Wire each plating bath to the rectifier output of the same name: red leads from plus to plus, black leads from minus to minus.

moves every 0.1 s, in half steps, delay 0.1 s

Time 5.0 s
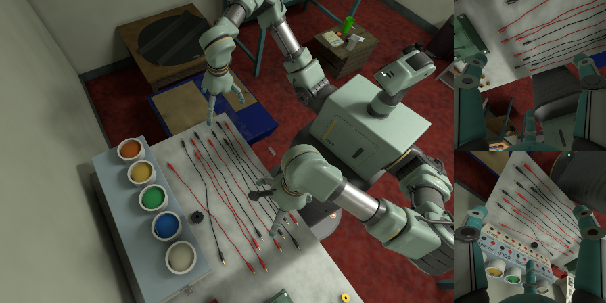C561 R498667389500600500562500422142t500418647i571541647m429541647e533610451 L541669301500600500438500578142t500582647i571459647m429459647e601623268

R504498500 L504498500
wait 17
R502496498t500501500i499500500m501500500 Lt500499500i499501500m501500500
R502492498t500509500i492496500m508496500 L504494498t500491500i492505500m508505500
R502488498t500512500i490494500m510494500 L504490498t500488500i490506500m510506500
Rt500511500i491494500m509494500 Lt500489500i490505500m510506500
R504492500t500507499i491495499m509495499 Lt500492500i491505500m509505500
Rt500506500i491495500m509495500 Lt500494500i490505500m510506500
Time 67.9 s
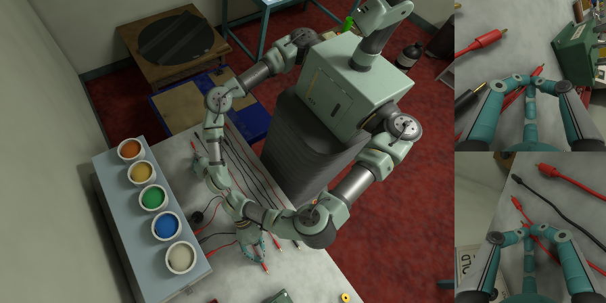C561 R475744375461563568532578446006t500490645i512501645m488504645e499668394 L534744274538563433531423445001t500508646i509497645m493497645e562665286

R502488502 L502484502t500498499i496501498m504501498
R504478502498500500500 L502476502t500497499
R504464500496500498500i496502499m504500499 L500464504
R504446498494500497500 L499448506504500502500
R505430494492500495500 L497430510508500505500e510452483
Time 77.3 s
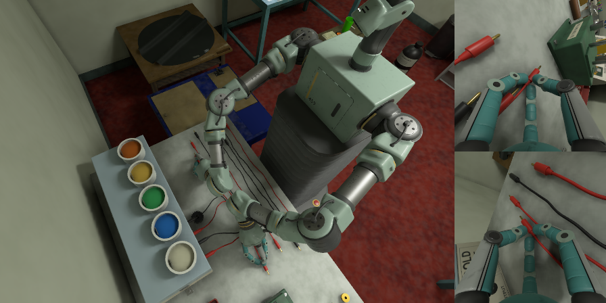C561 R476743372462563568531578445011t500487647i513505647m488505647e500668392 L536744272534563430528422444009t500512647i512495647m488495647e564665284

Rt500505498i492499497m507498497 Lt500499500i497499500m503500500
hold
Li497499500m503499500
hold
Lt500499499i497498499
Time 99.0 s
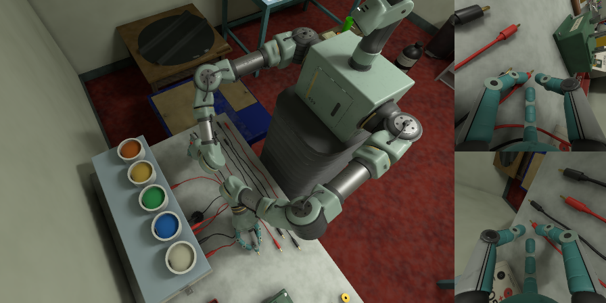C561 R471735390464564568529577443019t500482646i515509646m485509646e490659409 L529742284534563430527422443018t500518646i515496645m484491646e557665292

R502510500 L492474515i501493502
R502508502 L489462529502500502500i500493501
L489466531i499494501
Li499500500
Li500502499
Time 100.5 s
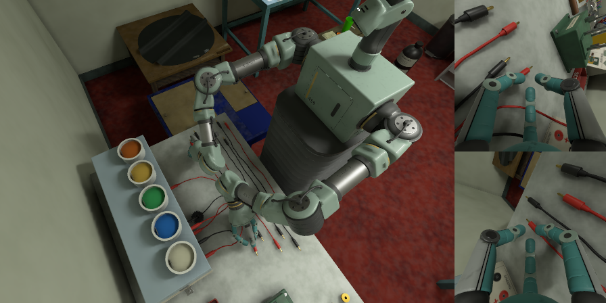C561 R471738390464564568530577443019t500482646i515509646m485509647e490661409 L527738288533564431527423442020t500518646i516491647m484491646e555661294

R500484498506498503500t500503499i495497498m505497498 L528514485498524500500
R502496500t500500501i500499500m501500500 L519516490498520500500
R502508502t500503500i497498499m503498499 L511518493
R502518502t500499501i503502502m497502502 L498518496
R502522502i503502502 L486516497
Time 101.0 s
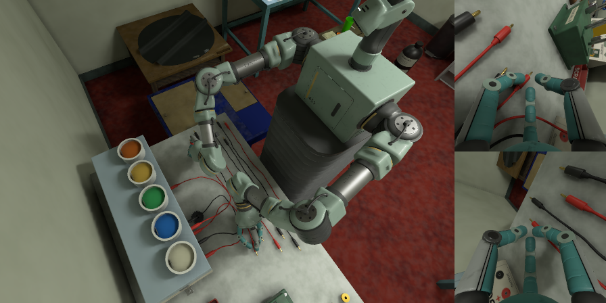C561 R471736390463561570529579446010t500486646i511506645m489506645e491660407 L530740285524563426520422440020t500518646i516491647m484491646e559664289

R502524500t500498501 L480510496
R502526500 L480506500t500499500i499500500m502501500
R502526500 L482502514498500500500t500497499i496501499m504502499
R502524500 L487500531496500500500t500496498i494501498m505503498
R502520502 L491502531t500496498i494500498m504502498
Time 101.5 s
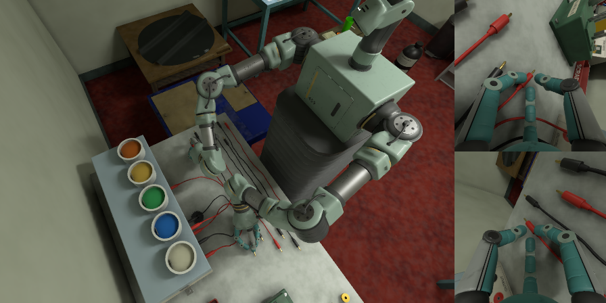C561 R471741390463561570529579446015t500484647i514508647m486508647e492664407 L527743284523563426519422440016t500516646i515494646m486492646e559667290

R502514502 L495506524t500497499
hold
R502506504
R502504504 L502502504t500504502i503496502m498497502
Ri500503501 Li504495503m498495503
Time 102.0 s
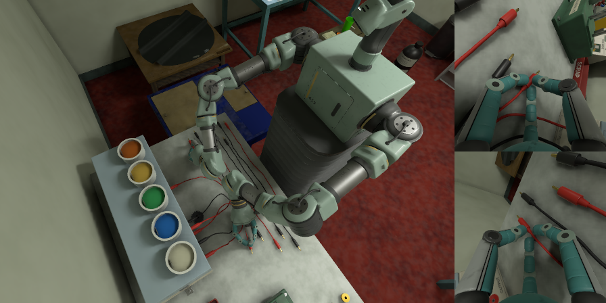C561 R471744389462561570529579446014t500484647i514506646m486506646e492667406 L526744288524561425519421442009t500512645i511496644m487495645e556668294

Ri500504501m499504501 Li504494503
Rt500505500i496502501m503502501 Lt500497501i503495502
Rt500506500i496501501m504500501 Lt500495500i502496501m498497501
Ri495500501m505500501 Lt500495500i501497501
Rt500503499i496501499m504501499 Lt500498499i497499500m503500499
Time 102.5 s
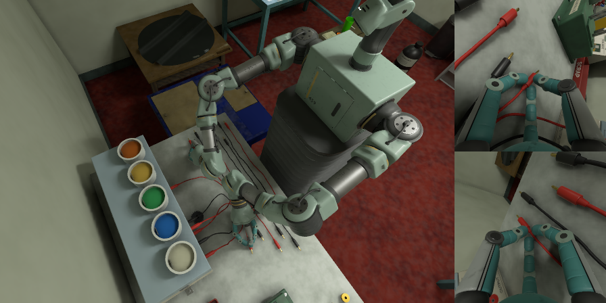C561 R471744389462561569529579446009t500488647i512504646m488504646e492667406 L526744288523561425519421442011t500513647i513495645m487495646e556668294

Rt500505498i493499497m507499497 Lt500497498i494501498m506501498
Rt500501500i498502500m502502500 Lm507501498
Rt500499500
Ri499503501m501503501
Ri499503501m501503501
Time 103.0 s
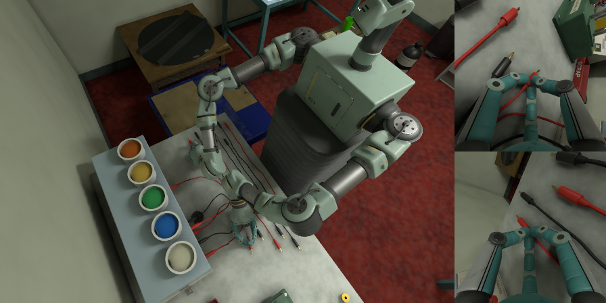C561 R471744390463561570529579446002t500490646i508503646m491503646e492667406 L526744288524561425519421442007t500509645i512496645m488496645e556668294

R502496504 L502496500
R502494504i499504501m501504501 L502492500
R502490504e498504504 L502488500
R502484502e498500504 L502482502
R502472500 L502470502502500500500
R504456498496500498500 L501456506504500500500
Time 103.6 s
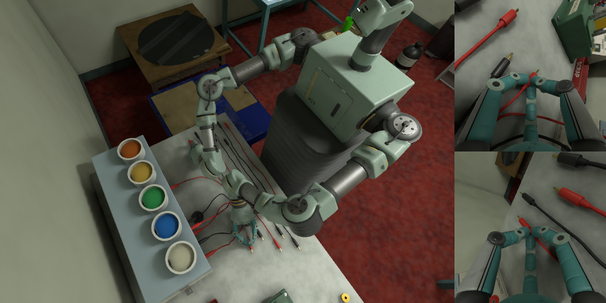C561 R471743390463561570529579446005t500490646i509506647m491506647e492667407 L526743288524562425519421441007t500509645i512496645m489496646e556667294

R505438494492500497500m502500499 L499438508506500503500
R507428493490500495500i499500499 L501428512510500503500
R507440493i499499499m502499499 L501440510
hold
Ri498499499m502498499 L502482502
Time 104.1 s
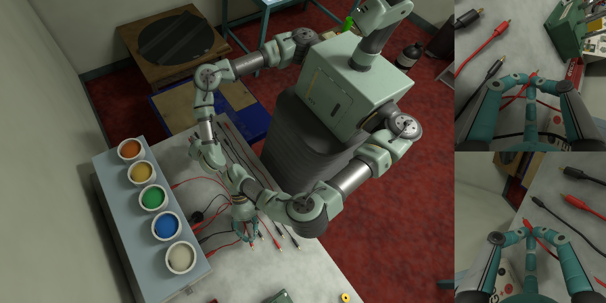C561 R471733389464565567531576443005t500490646i509507647m491507647e490658409 L526733290522565428520424438007t500509645i512496645m489496646e556658292

Ri498498499
hold
Rm502498499
Rm502498498
hold
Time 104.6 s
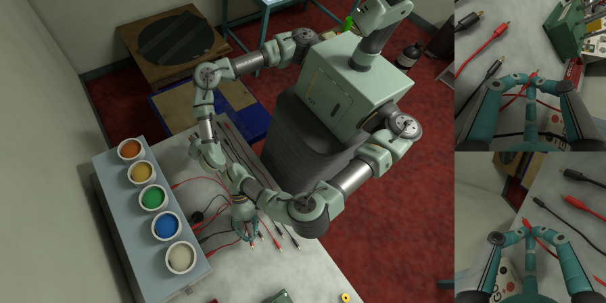C561 R471732388464565567531576443004t500490646i509505647m492505647e490656409 L525732290523566428520424438007t500509645i512496645m489496646e556656291

hold
Ri498499499
R500504500m503499499 L498506498500504500500
R498522502502498500500i498500499 L491522491496510500500e506542499
R496536502504496502500 L486536484494516499500
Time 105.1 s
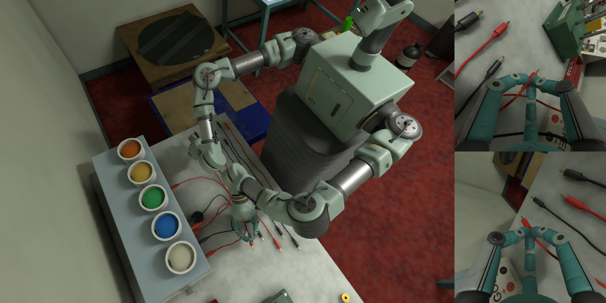C561 R471732388464565567531576443003t500490646i508504647m491504647e490656409 L525732290522565428520424438007t500509645i512496645m489496646e556656291

R496540502m503500499 L482542480494518497500
R496536500504496502500 L486538482496516500500
R498534500 L491536489
R500530500 L496530496498506500500
R502526502 L500526500
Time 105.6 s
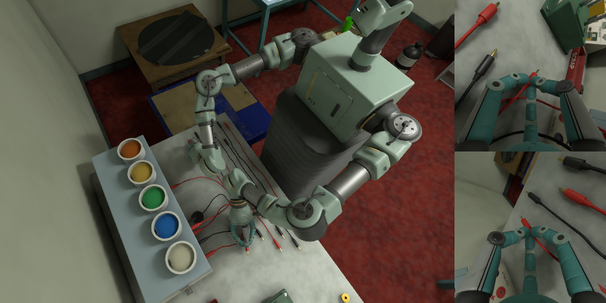C561 R470739388462563568531577445003t500490646i509504647m492504647e491663408 L522740286516563424513423438007t500509645i512496645m489496646e558665291

R502518502t500492500i505505499m495504499 L502518500i495500499m505500498
Ri507506499m493505499 Lt500504501i498498500m501498499
Ri507506499m492506499 L502504500t500508502i502496501m498496501
R502498500i504502501m495503501 Lt500508502i503496501m496496501
Ri502500501m498500501 Lm497496501
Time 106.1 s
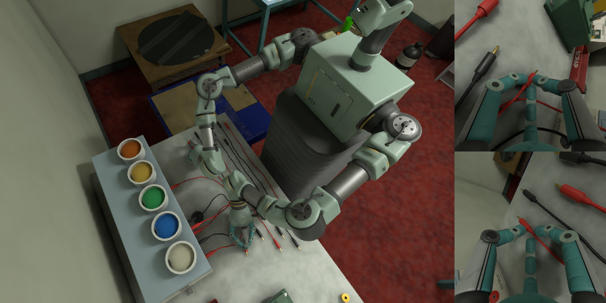C561 R470743388462563568531577445019t500483646i515510645m485509645e492666407 L522743286516563424512422438013t500514646i513493646m487494646e558669291

Lm497496501
R502494500 L502494502t500501500m498496501
R502486500 L502486502
R499474506 L501474506m500496500
R492462519 L500462516
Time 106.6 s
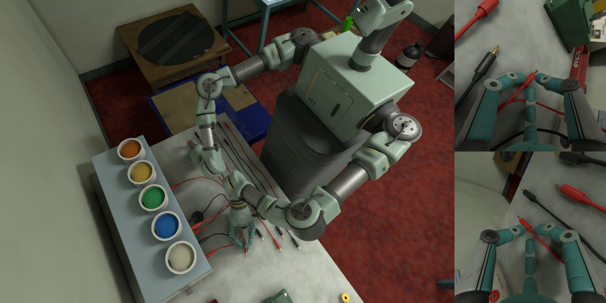C561 R470742388462563568531577445020t500482646i516509646m484509646e492666407 L522742286516563424512422438020t500518647i515491647m483491647e558669291

R489462527 L498460522
R492470523 Lm500501500
L501482514m500502500
R499492506
Lm501501500
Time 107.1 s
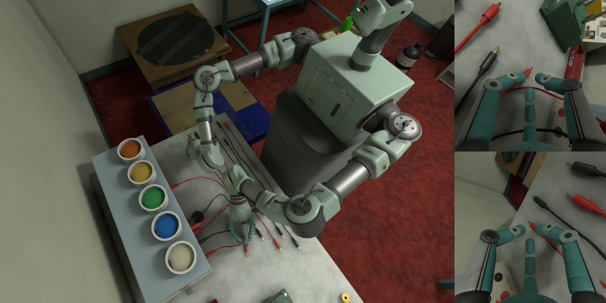C561 R469737391462563567532577445020t500482646i516509646m484509646e490661410 L521737289515563424512422438020t500518647i515491647m484490647e556664292

hold
L502496500
hold
R502504500500496502500i499499500m501500500e502518502
R506518499500490502500t500504499i495497498m505497498e504532502
R508532497500486502500t500501500i499499500m501500500
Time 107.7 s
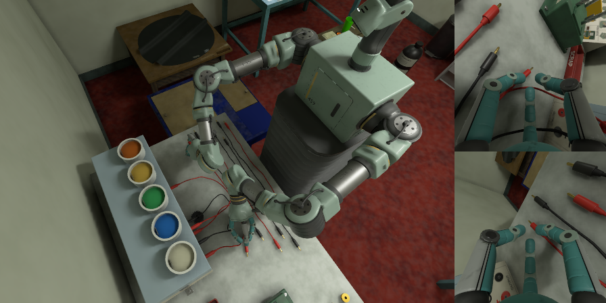C561 R468737391461563567532578445019t500482646i515509646m485509646e489661411 L521737289516563424512422438020t500518647i515491647m485491647e556663292

R508536497t500503499i496498498m504498498
R504532498t500499500i501500500m500500501
R502522498t500503499i496498498m504498498
R502514500i497498499m503498499
hold
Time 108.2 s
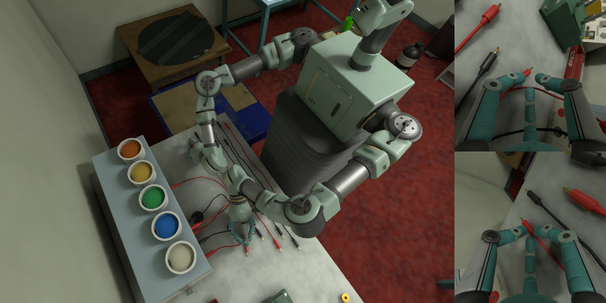C561 R469743391457563565534578447011t500486645i512507644m489507645e490667411 L521737289516563424512422438020t500518647i515491647m485491647e556663293

Rt500498501i503502502m498501502
Rt500497502i504503503m496503503
Rt500500502i502502503m499502503
Rt500504501i499501503m501500502
Rt500505500i498500502m502500501
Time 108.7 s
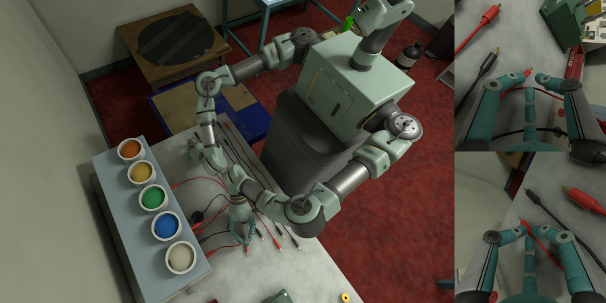C561 R469744391457563565534578447009t500486647i511505645m490505646e491668411 L522737289516563424512422438020t500518647i515491647m485491647e556663293

Rt500502499i500501500m501501500
Rt500503498i497500498m504499498
R502498504 L502496496
R502494502t500504499i495499498m506499498 L503494490
R502488502 L504490484
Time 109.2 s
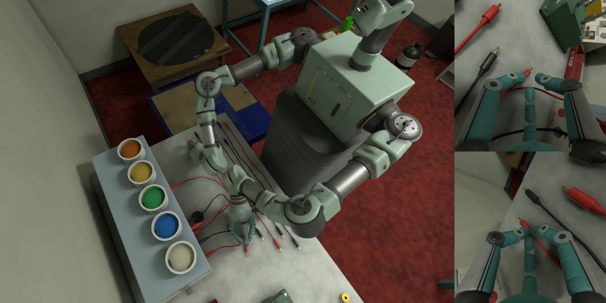C561 R469744391457563565534578447004t500490646i509504645m491503646e491668411 L521737289516563424512422438020t500518647i515491647m485491647e556663292

R502484502t500503499 L504490480
R504486496m505498498 L504490480
R509488491t500502499 L504490480
R514492481i495499498 L504490480
R517494476 L504490480
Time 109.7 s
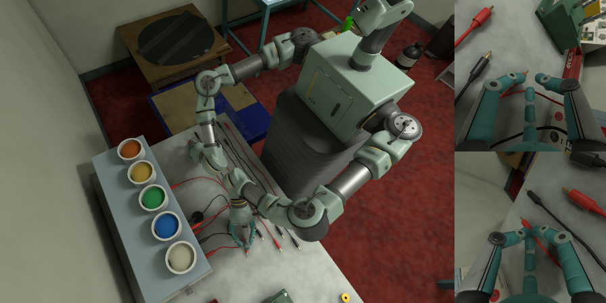C561 R469742390457563565534578447002t500492645i510504646m492504646e490666411 L522736285516563424512422438020t500518647i515491647m485491647e558663290

R517496470 L504490480
R519498470 L504490480
R517498476 L506490485
R514498481
hold
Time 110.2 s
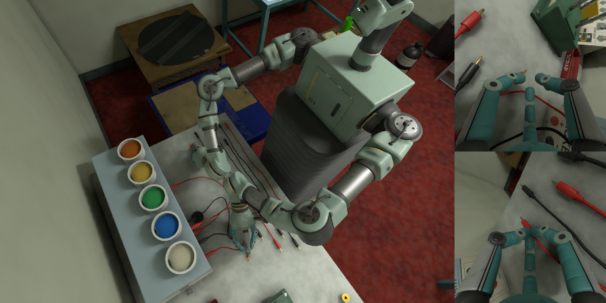C561 R472742385457563565534578447002t500492645i509504646m492504646e492666406 L522735281516563424512422438020t500518647i515491647m485491647e560662288

hold
hold
R502496500
hold
L502498502
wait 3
L500498502
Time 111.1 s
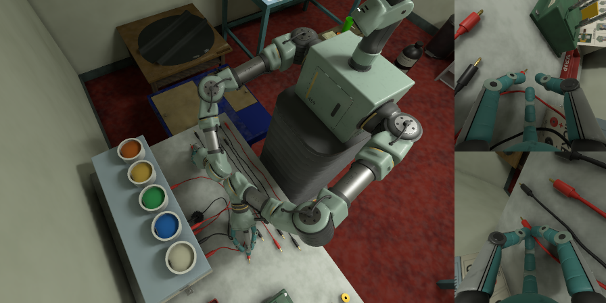C561 R473742384457563565534578447002t500492645i509504646m492504646e493666404 L522735281516563424512422438020t500518647i515491647m485491647e560662287

hold
hold
hold
L509492493500508502500t500502500i502499500m498499500e516508484
L514490483500514502500e529512471
L519496476500518502500
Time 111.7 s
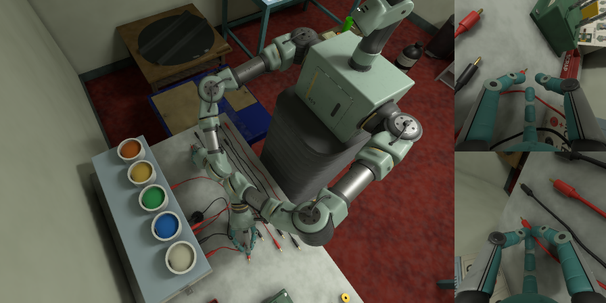C561 R473742384457563565534578447002t500492645i509504646m492504646e493666404 L522735281515563424512422438020t500518647i516491647m485490647e560662287

L519506474500518500500m499500500
L514520481500514500500
L509530491
L503534506
L500530520t500499499i498501499m501501499
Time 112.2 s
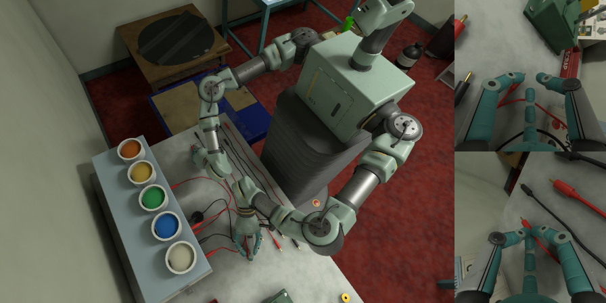C561 R473742384457563565534578447002t500492645i509504646m492504646e493666404 L525736277507563423506422437024t500520647i517490647m483490647e567666281

L499524532t500495498i494503497m505503497
L498516536t500499500i499500500m500501500
L500510534t500498499i497502499m503502499
L501506528t500498499i497502499m503502499
Lt500501501i501499501m499499501
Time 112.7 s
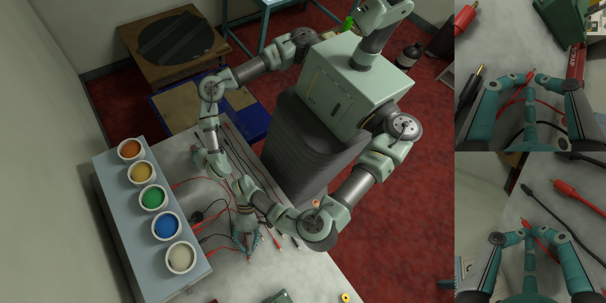C561 R473742384457563565534578447002t500492645i509504646m492504646e493666404 L524742281507563423506422437018t500517646i514492646m485492646e564669285

L501498510
hold
L502496504
Li501500500
hold
L502498502t500499500i500501500
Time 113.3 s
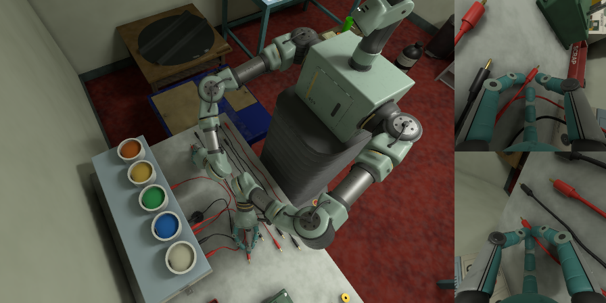C561 R473742384457563565534578447002t500492645i509504646m492504646e493666404 L524742284507563423506422437020t500518647i515491647m484491646e563669286

L500502500498498500500t500496498i495503498m504502498
L500508498498496500500t500498500i498501500m502501500
L500510496t500497499i497502499m503502499
L502510498t500497499i496502498m504502498
L502506498498498500500t500501500i501499500m499499501
L502504500t500502501i502498501
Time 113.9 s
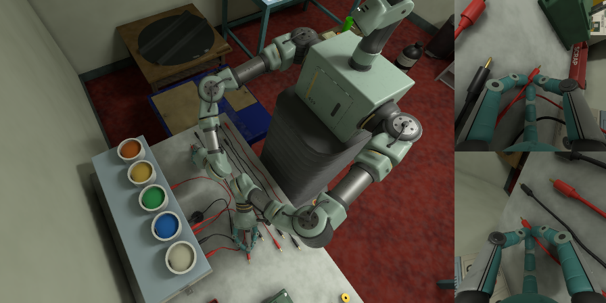C561 R473742384457563565534578447002t500492645i509504646m492504646e493666404 L524744283508562422507422438010t500514645i511494645m488494644e563671287

Li503498502m497497503
Li504497503m497496503
hold
Lt500496500i500499502m501499502
Lt500495500i498500501m503500501
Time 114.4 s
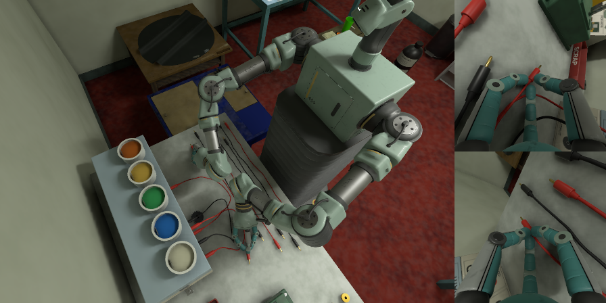C561 R473742384457563565534578447002t500492645i509504646m492504646e493666404 L524744283508562422507421439012t500516647i511494646m488494646e562671287

Lt500495500i497501501m503500501
Lt500498499i497500499m503500499
Lt500496498i494502497m507502497
Lt500496498i494502497m507502497
hold
hold
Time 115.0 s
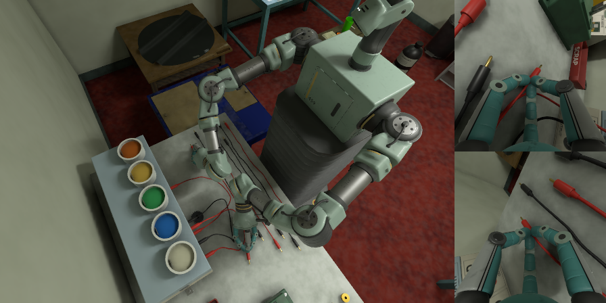C561 R473742384457563565534578447002t500492645i509504646m492504646e493666404 L524744283508562422507421439002t500509645i509497646m491497646e562671287

hold
L504496500
L504492500
L504488500
L504484502
R504492500 L507476507498500500500
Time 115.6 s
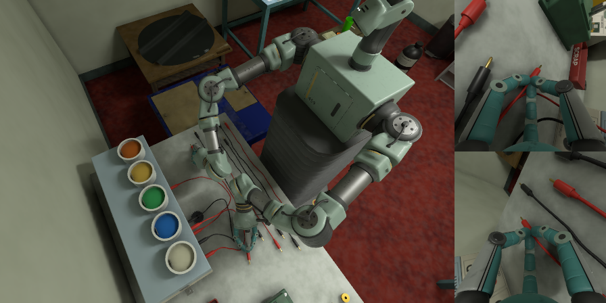C561 R473742384457563565534578447002t500492645i509504646m492504646e493666404 L524744283508562422507421439002t500508645i509497646m491497646e562671287

R508484503 L515470514496500500500
R514472503 L530462525492500499500
R521462506 L542456537488500499500
R529454509 L557452546486500499500
R535450510 L567452549486500499500
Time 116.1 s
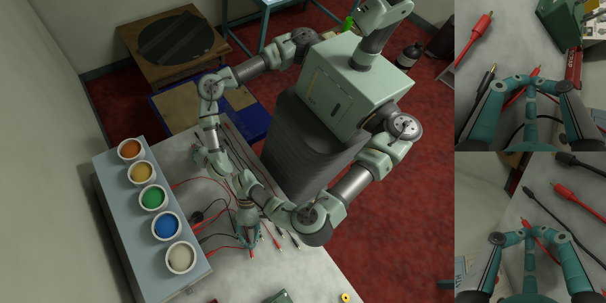C561 R474739384457563565534578447002t500492645i509504646m492504646e493663404 L527739285508560420507420441002t500508645i509497646m491497646e560665288

R535450510 L568452545488500499500
R533454510 L558456536e475450528
R523466507 L542466525494498497500
hold
hold
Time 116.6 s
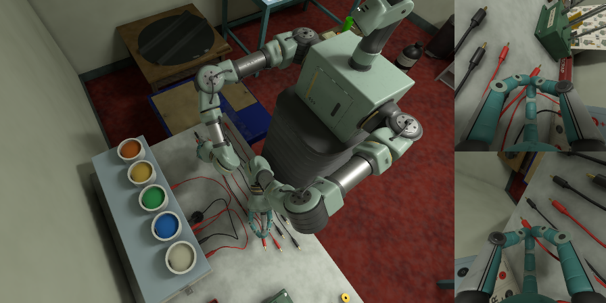C561 R480731386457563565534578447002t500492645i509504646m492504646e492654404 L538731293508554416506416446002t500508645i509497646m491497646e554653294

hold
hold
hold
R504492500502486502500e497508508 L499494506502514500500
R504488500502472502500 L497492512502530500500
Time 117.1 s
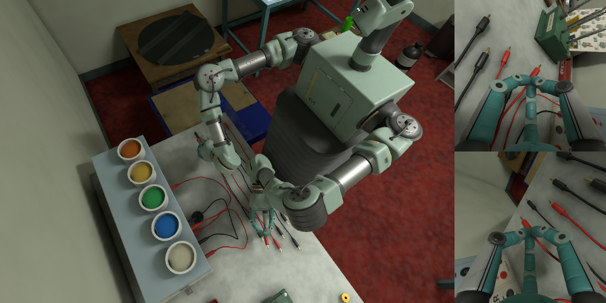C561 R480730386457563565534578447002t500492645i509504646m492504646e492653403 L539730294510553416505415447002t500508645i509497646m491497646e553652295

R502480500502458502500 L492488521504544498500
R500472502500452502500 L485484531504550498500
R496464502500450502500 L475478542504550498500
R494456499500450502500 L466474551502552498500e502506496
R492450497502450502500 L460470558502552498500e502508496
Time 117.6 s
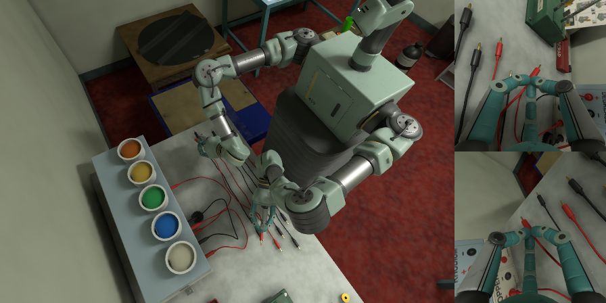C561 R479726385441562552546579458002t500492645i509504646m492504646e490651407 L535728298487555418490417445002t500508645i509497646m491497646e554652293

R490446497502450502500 L453468565502552498500e502514496
R488440497502450504500 L448464571504552498500e500506500
R486438497502450504500 L444462576504552498500e495500510
R484436496502450504500 L441462578504552498500
R483434494500450502500e484484575 L437462580504552498500
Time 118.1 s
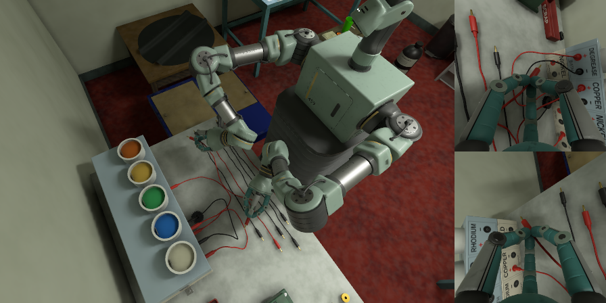C561 R477717384427561531555580475002t500492645i509504646m492504646e487646415 L525722311462558428471418450002t500508645i509497646m491497646e554652294

R483436494500450502500e483488585 L437464580504552498500
R483438494500450502500e484502595 L435466578504552498500
R481440492502450502500e487524599 L436468574502552500500
R479444492502450504500 L436470570502552500500
R479450494502452504500 L439476564502552500500
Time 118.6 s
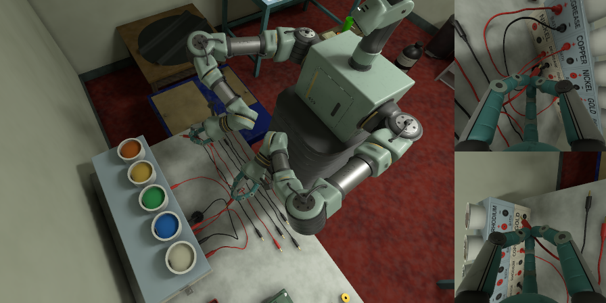C561 R473705382420560506560580494002t500492645i509504646m492504646e484644431 L512716326442560445455420460002t500508645i509497646m491497646e555656293

R479456494502450504500 L442480556504550498500e527548477
R477464493502450504500e506556613 L445484548502538500500e515538488
R477472493502448504500 L450490539502524500500
R477484493502448504500 L455500527
R475496491500448504500 L458510516
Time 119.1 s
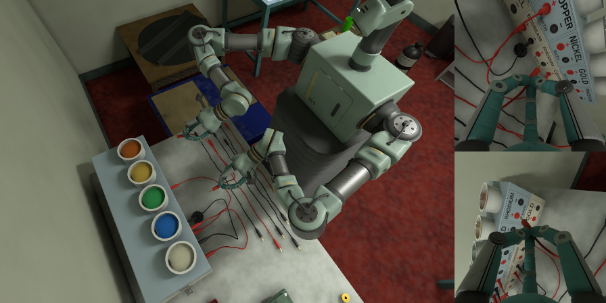C561 R468699380422559481558581514002t500492645i509504646m492504646e484653451 L500714335430561463446421472002t500508645i509497646m491497646e558664291

R469514485500450504500 L452532497
R460532478500456504500 L444554480
R453548473502468504500 L431574465
R447558468 L426586456
R449558470 L428584456
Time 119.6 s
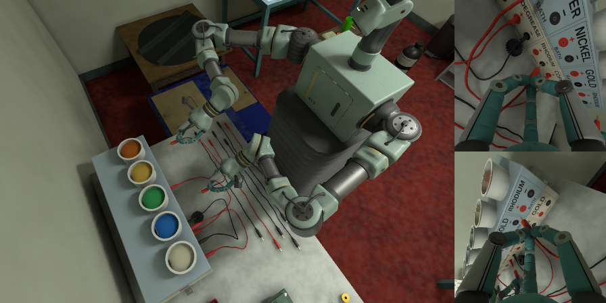C561 R461704376429558461550582529002t500492645i509504646m492504646e487658466 L490722334430561463446421472002t500508645i509497646m491497646e557669293

R457552473 L436574461
R466540478 L449558470
R476532483 L462544478
R485518490 L477528486
R492510495 L489514491
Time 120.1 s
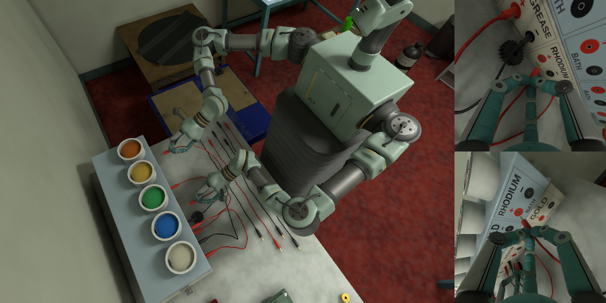C561 R453713371429558459549582530002t500492645i509504646m492504646e487663464 L478735328430561463446421472002t500508645i509497646m491497646e557675294

hold
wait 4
R504496498
R504496496 L504496496
hold
hold
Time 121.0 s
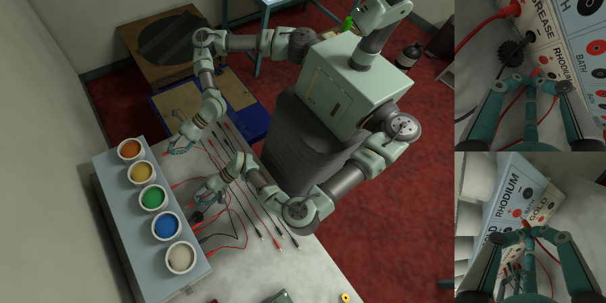C561 R452714371429558459549582530002t500492645i509504646m492504646e487664463 L477736327430561463446421472002t500508645i509497646m491497646e557676295

hold
hold
R493496493498498500500 L493498493500502502500
R483496488498496500500 L483498490498502502500
R479496486 L479500486
R483496488 L483498490
